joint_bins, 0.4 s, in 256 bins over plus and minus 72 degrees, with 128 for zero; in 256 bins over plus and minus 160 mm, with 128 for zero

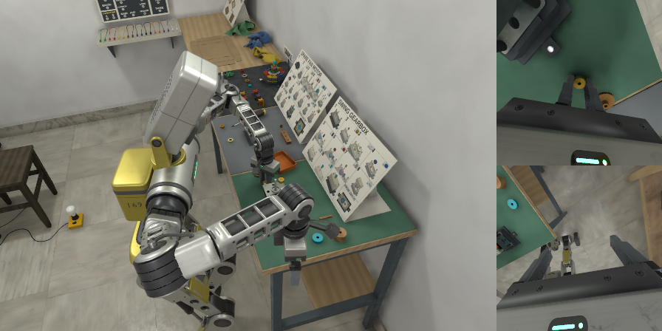R joints -19 128 34 105 -53 89 -147, 380 -309 292, 0 0 -100, 0 -100 0, 110. L joints 76 65 -94 127 -105 80 -64, 332 236 20, 0 0 -100, -79 62 0, 21. Torso joints 387. Base. Camera 309 -805 1055, -3 74 -67, 100 0 -5

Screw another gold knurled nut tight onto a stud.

128 128 128 128 128 128 128 255 129 130 134 137 132 135 168 0 128 128 128 128
